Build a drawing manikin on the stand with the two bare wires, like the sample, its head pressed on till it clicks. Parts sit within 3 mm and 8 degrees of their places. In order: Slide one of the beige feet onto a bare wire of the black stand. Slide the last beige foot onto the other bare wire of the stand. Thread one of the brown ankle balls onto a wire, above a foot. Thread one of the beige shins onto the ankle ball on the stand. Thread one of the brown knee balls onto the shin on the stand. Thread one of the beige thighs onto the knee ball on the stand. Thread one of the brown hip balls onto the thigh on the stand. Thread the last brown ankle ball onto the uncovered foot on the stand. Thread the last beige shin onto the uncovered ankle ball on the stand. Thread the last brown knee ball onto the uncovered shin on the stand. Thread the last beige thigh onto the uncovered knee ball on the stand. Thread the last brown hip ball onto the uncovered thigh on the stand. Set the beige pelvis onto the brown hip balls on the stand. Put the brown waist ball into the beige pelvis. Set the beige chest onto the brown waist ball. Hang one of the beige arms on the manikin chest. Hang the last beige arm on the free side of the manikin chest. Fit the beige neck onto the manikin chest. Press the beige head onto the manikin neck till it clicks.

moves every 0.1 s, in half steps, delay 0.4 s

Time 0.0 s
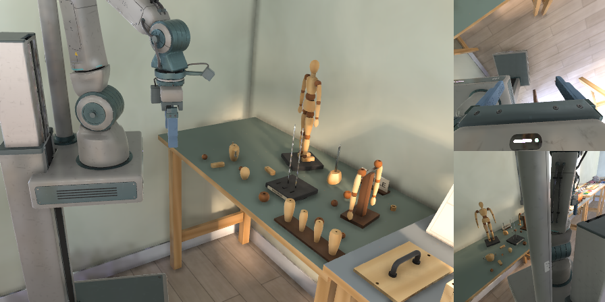C525 R473597477500600500520500402110e406502522

hold
R500494500
R500482500e500482500
R500464500e500464500
R500452500e498454500
R500448500e496456500
R500450500e498458500
R500458500e500458500
R500462500e502458500
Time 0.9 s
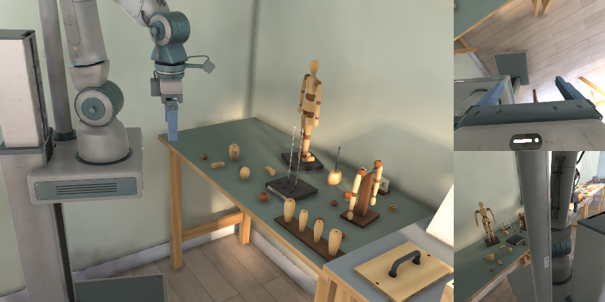C525 R473591477500600500520500402110e406499522

R500468500e506458500
R500482500e508470499
hold
hold
hold
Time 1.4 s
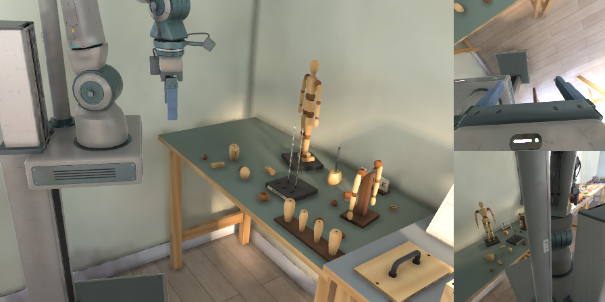C525 R473579477500600500520500402110e405488522

hold
hold
B500500497
B500500490
B500500480
B500500470
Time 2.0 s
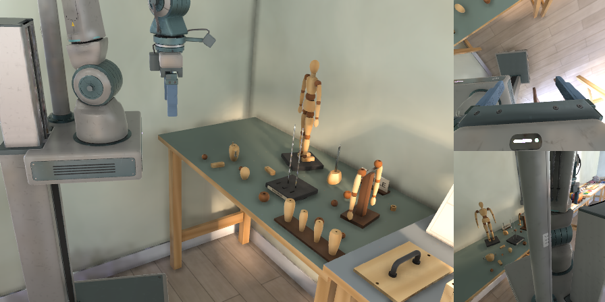C525 R473578477500600500520500402110e406484522

B500500462
R500500498 B500500454
B500500447
B500500441
B500500435
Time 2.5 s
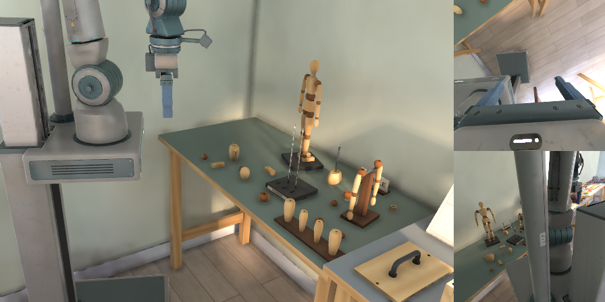C525 R470578473500600500515500401110e406484522

B500500429
B500500424
B500500420
B500500417
B500500415
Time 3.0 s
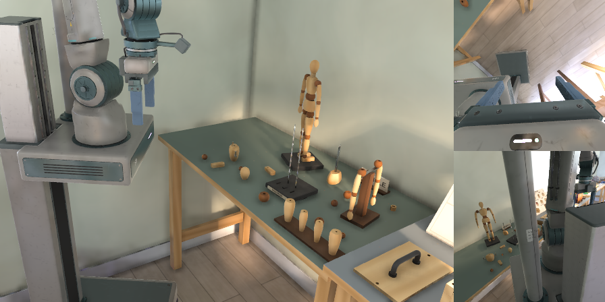C525 R459578460500600500496500400110e405484521

B500500414
B500500414
B500500415
B500500417
B500500419
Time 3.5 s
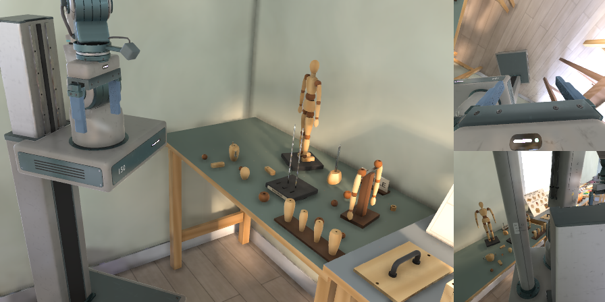C525 R437578446500600500467500406110e404484520

B500500423
B500500428
B500500434
B500500440
B500500447
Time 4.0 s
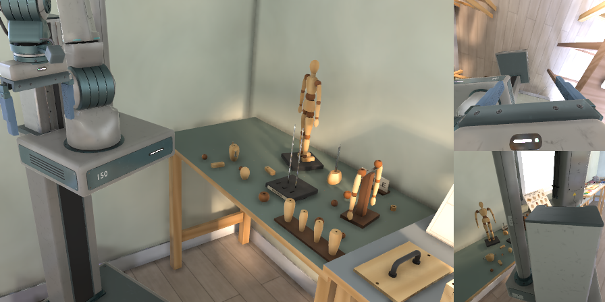C525 R412578438500600500440500420110e402484519

B500500454
B500500462
B500500471
B500500480
B500500488
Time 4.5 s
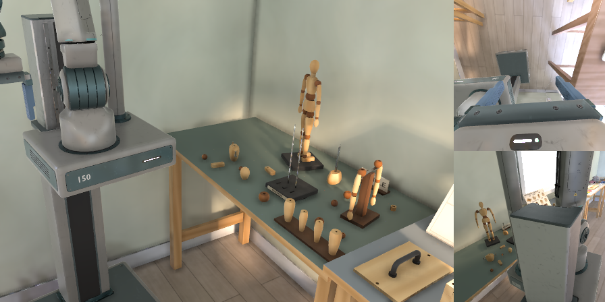C525 R391578438500600500423500436110e401484518

R502500501 B502500496
B509500500
B522500501
B535500500
B547500500
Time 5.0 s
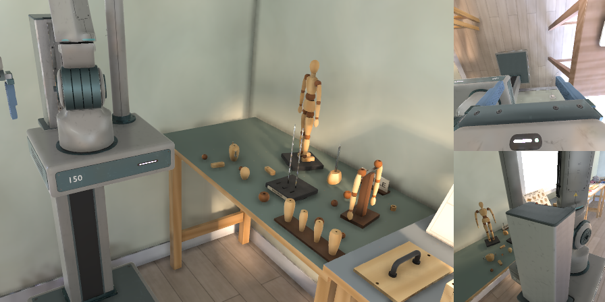C525 R383578439500600500417500444110e400484518

B555500500
B561500500
B565500499
B566500499
B563500499
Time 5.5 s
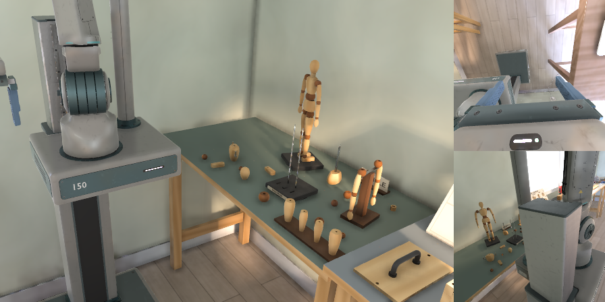C525 R390578428500600500417500444110e407484507

B557500499
B550500499
B540500500
B528500500
B515500500
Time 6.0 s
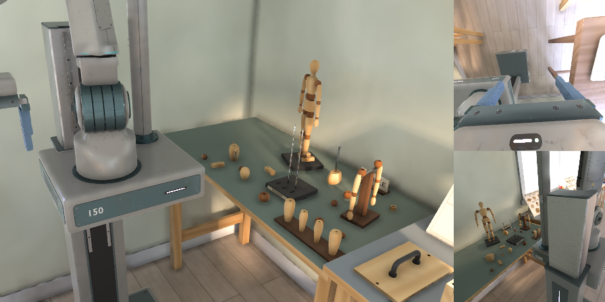C525 R409578400500600500417500444110e426484479

B505500501
B501500506
B502500514
B504500524
R503500499 B506500531
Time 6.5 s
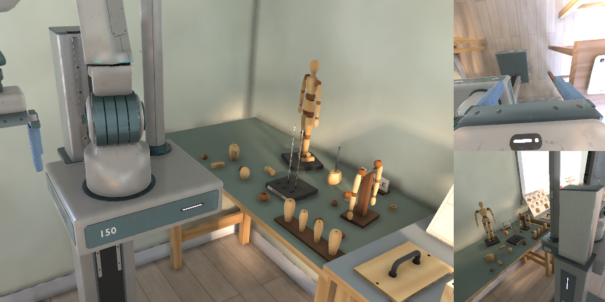C525 R419578384500600500417500445110e436484463

B507500538
B509500544
B510500550
R501500498 B511501556
B512501562
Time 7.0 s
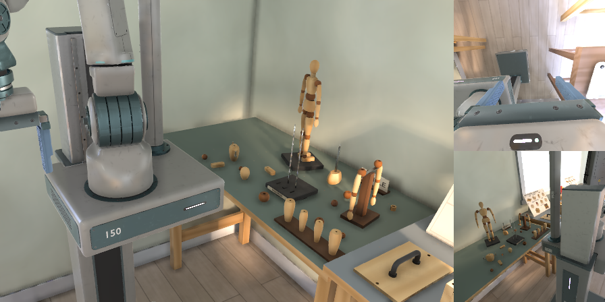C525 R425578382500600500420500440110e437484462

B513501567
B514501571
R502500501 B514501576
B515501580
B516501582
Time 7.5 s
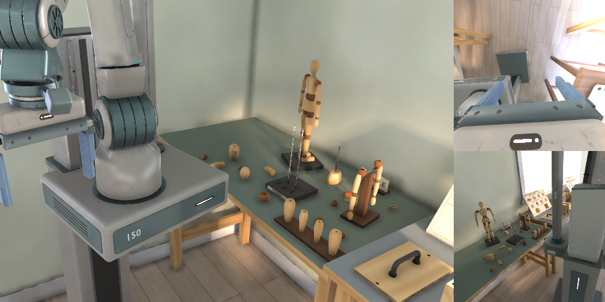C525 R445578378500600500433500426110e442484458

B517501584
B517502587
B516502588
B516502588
B517502585
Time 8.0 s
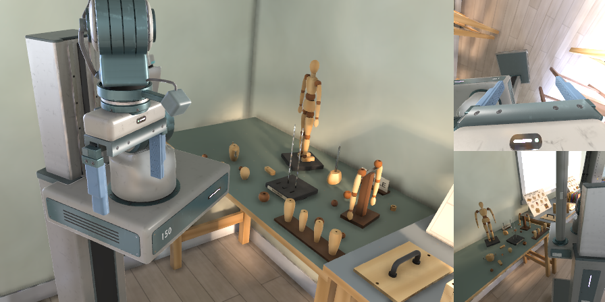C525 R475578378500600500456500410110e450484455

B517502585
B516502583
B515502581
B515502577
B514502573
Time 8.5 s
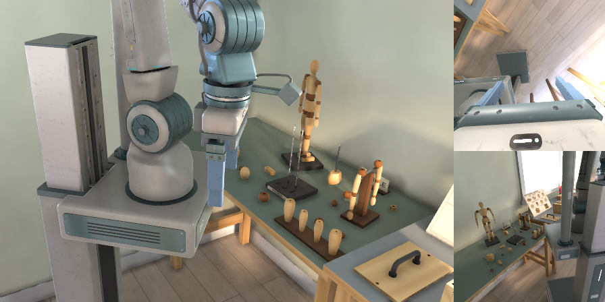C525 R508578388500600500486500401110e460484453

B514501568
B513501564
B511501559
B510501555
B509501548
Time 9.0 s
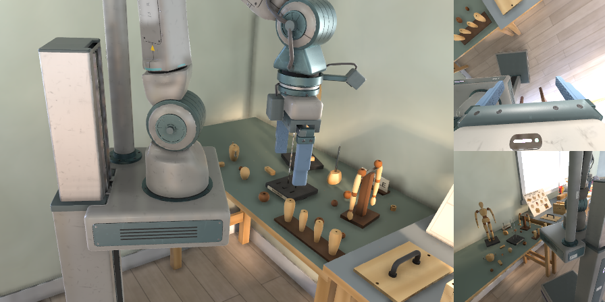C525 R534578406500600500516500401110e470484455

B508501541
R500500498 B506501534
B505501527
B504501521
B502501513
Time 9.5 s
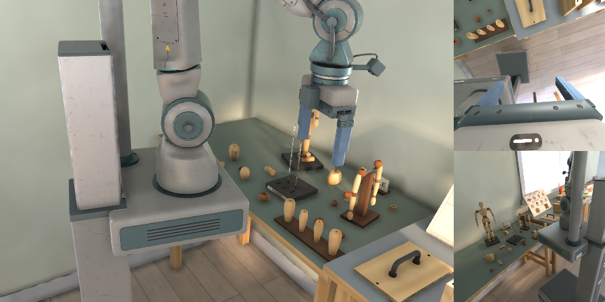C525 R549578424500600500536500407110e476484458

hold
hold
hold
hold
R495504524500490498460 B500500500
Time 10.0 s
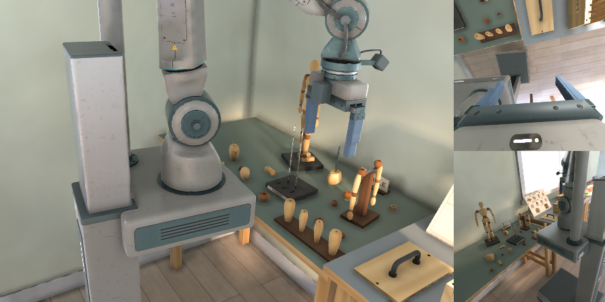C525 R555578432500600500545500411110e478484459

R491510547503480496460
R488514569503470495460
R486516581505466495472
R485518587505462493500
R484518589507462493500
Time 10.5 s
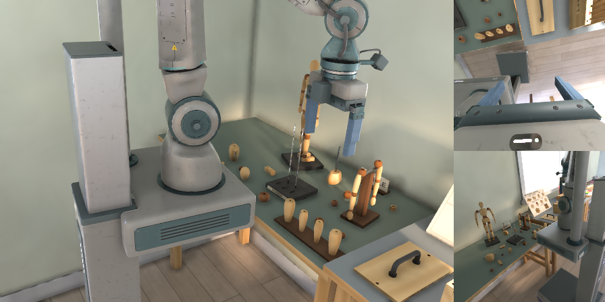C525 R554578434501600500547500412092e477484459

R484518589507462495500
R484518589507462495500
R484518589507462495500
R482516588509462496500
R484516589509462496500
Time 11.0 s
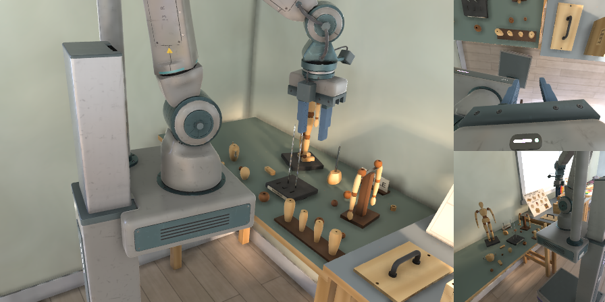C525 R551582455506600505572499430042e468485456

R484518589509462498500
R482518588509462498500
R482518590509462498500
R482516588511462498500
R482518588510462500500
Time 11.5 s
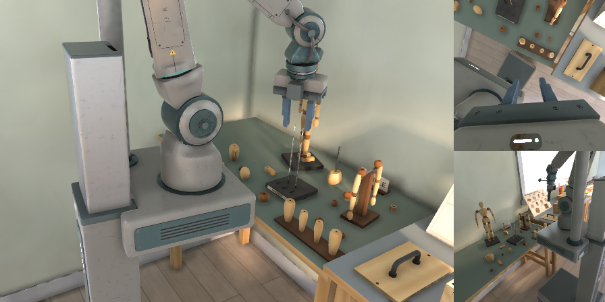C525 R546587478506599513591499459042e468486452

R482518588510462500500
R482516590508462500500
R482516590508462502500
R482518588510462502500
R481520586510462502500
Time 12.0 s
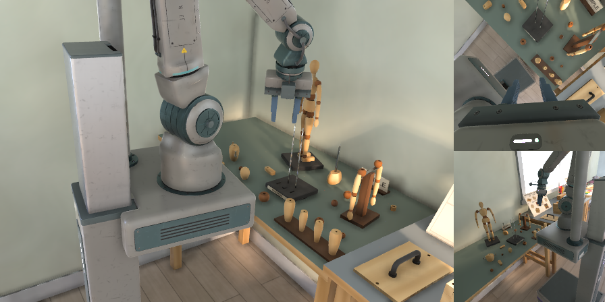C525 R542592502502598522600500493042e477484455

R479522584510464502500
R478526581509462504500
R478530581509462504500
R476534577507462504500
R473536572507462505500
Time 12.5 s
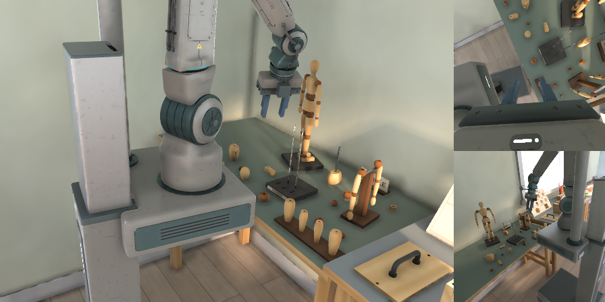C525 R536597525492596528596500528042e489483467

R472540568507462505500
R473544566507464505500
R471548564507464505500
R471550562507462505500
R470554559507462507500
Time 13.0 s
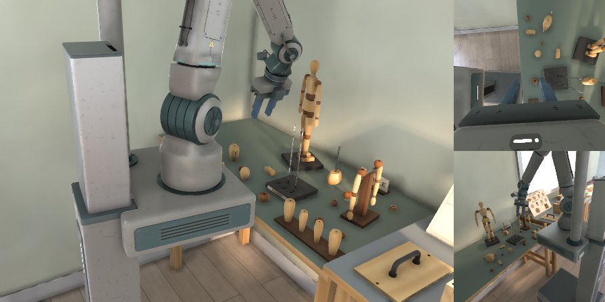C525 R530605546478593529580500559042e500486486

R469558555505462507500
R467562553505462507500e534552576
R465562552505462507500e528558575
R465562550504464509500e526562573
R468562549502464509500e525566568
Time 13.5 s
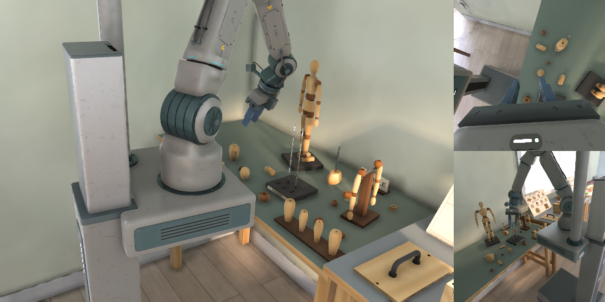C525 R522618562464590524555500583042e511495505

R468562549503462507500e521570567
R469564551503462507500e515576566
R467562551500464508500e507580567
R468562549500464508500e502584564
R470562549500462508500
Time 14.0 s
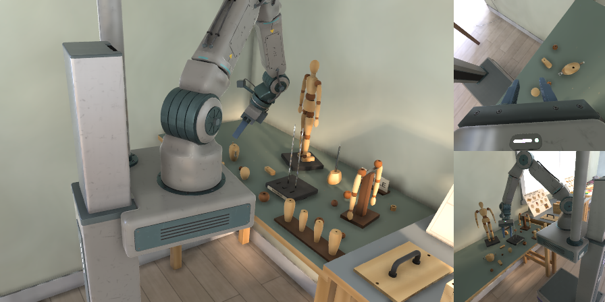C525 R513635576451586512524500597042e520511525

R470564547498462508500
R468564547498464508500
R469564545499466506500
R471560533499474504500
R476552518499482504500
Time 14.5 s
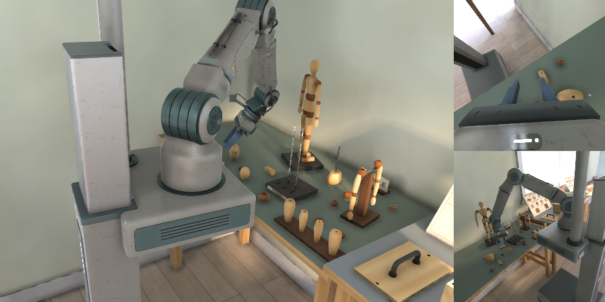C525 R505651589443582493489500599042e522533542

R487530505
hold
hold
R500498500
hold
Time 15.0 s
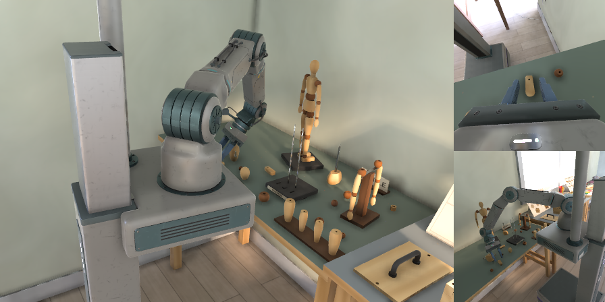C525 R497667599443579476462501593042e518557554

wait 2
R493510495
R484522489e489504504
R480528486
R484526489
R493516493
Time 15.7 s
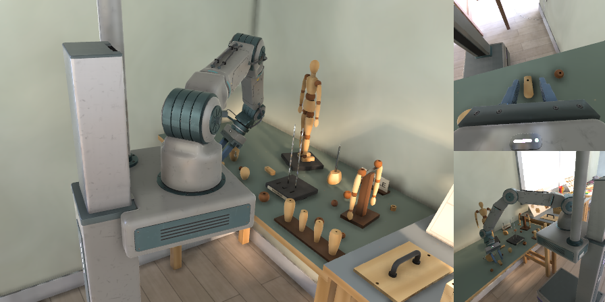C525 R497669599443579476462500592042e518558554

hold
hold
R500500500500500498468
hold
hold
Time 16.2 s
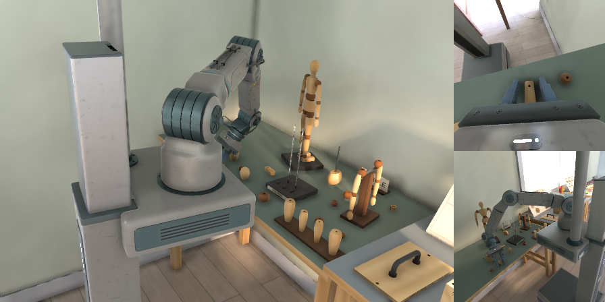C525 R493674597443579476462500592042e516561555

hold
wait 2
R504474501502504500500
R508448502502510498500
R516442499504520493500
R523452498502530488500
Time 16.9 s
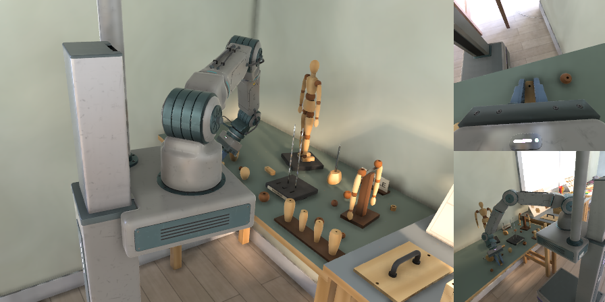C525 R493675597444579476462501592018e516560555

R526460501503534486500
R528462502503536486500e495438476
R529462500501536486500e491440476
R529462500501536486500e489442475
R531462498501534486500e487446475
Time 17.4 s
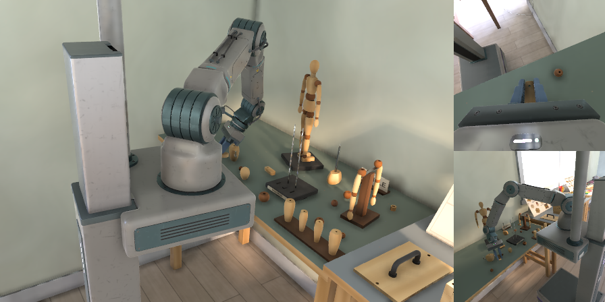C525 R497663597446583488478500598018e517547551

R531462498499534485500
R529462498496536487500
R529462498496536487500
R531462498496536487500
R531462498496536487500
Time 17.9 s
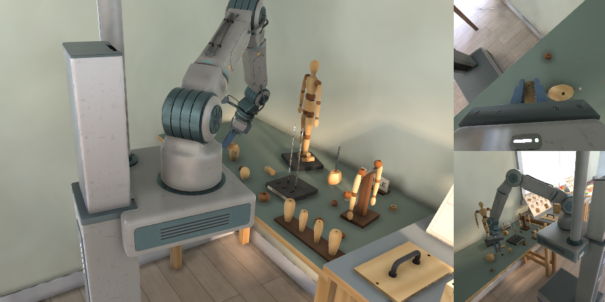C525 R505653597456589505511500599018e515532544

R529462496494536489500
R530464492494536491500
R531464490496536491500
R533464488495536493500e469472484
R533464488495536495500
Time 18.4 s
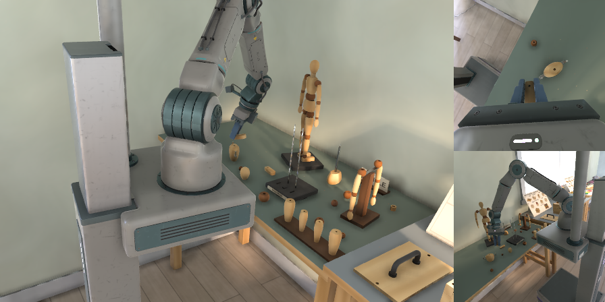C525 R513643596470594514543500590018e509520538

R531468488495538495500
R532468484497538495500
R532468482498538498500
R532470482498538500500
R532472482500538500500
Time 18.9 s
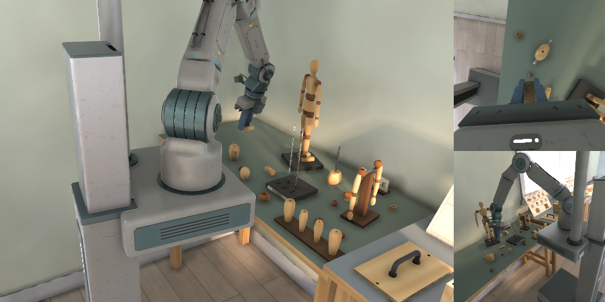C525 R521634593481597518570500571018e502512533

R531472478500538500500
R533472476502538500500
R533474476504538501500e492482478
R533476476506538501500e493484476
R531478476506536501500e495482475
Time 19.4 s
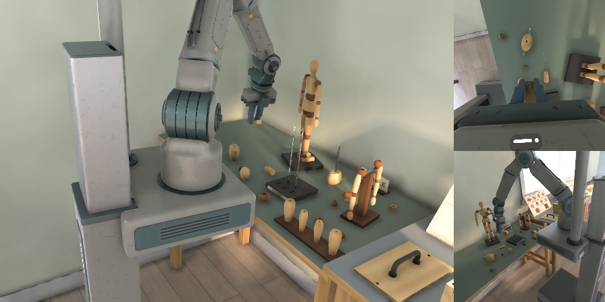C525 R530626589490597522591500542018e498506528

R534478474508536502500e499482473
R534478472510538500500
R535480470510538500500
R535480470511536498500
R535482470511536498500
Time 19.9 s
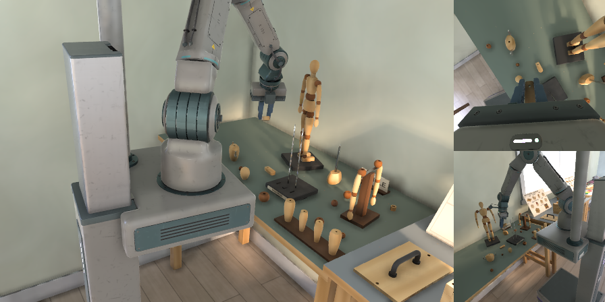C525 R538619582498596529600500509018e497501521

R533484470513536496500
R535484468513536496500
R535482466513536496500
R535482468511534494500
R535482468512534492500
